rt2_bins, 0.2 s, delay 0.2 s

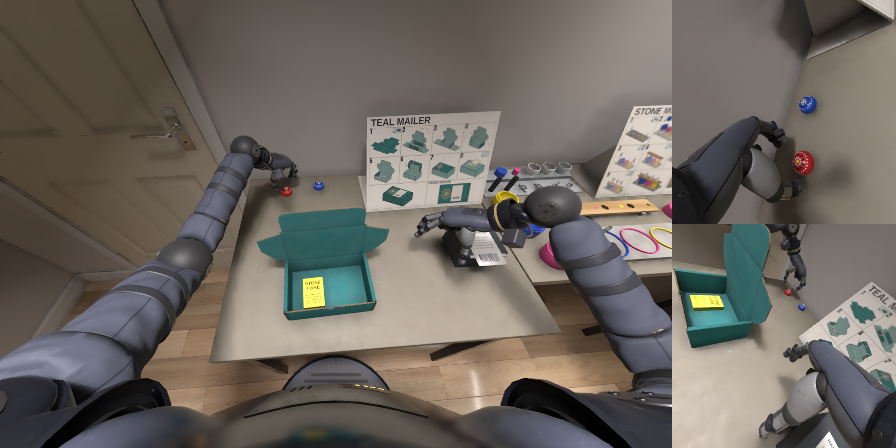R 420 -261 127, -12 13 -98, 71 71 0, 96, tips 15 -12 123, 23 106 124, 7 106 125, -10 40 66, -22 39 60. L 725 184 62, 11 13 -98, -78 63 0, 58, tips 15 -10 124, 23 -83 125, 6 -84 125, -10 -40 66, -22 -39 60. Base. Head 0 53. Camera 125 0 605, 60 0 -80, 0 -100 0

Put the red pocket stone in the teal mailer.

0 128 128 128 128 128 128 0 128 128 128 128 128 128 128 128 128 128 128 128 128 128 128 128 128 112 128 128 128 105 128 126 128 128 130 128 128 130 128 128 128 128 128 128 128 128 128 128 128 128
